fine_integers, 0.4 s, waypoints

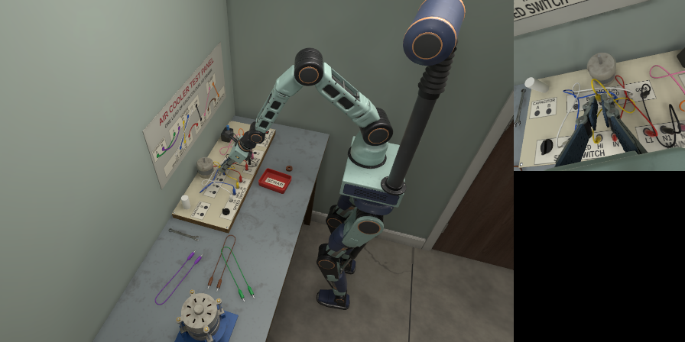R 614 110 115, 57 5 -82, 8 -100 0, 11. Base. Camera 92 1110 1245, 24 -65 -72, -95 -32 -2
61385,11008,11540,-29692,-1166,-9280,1084,0,0,0

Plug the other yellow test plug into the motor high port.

61803,11019,8752,-29663,-760,-9781,0,0,5,0
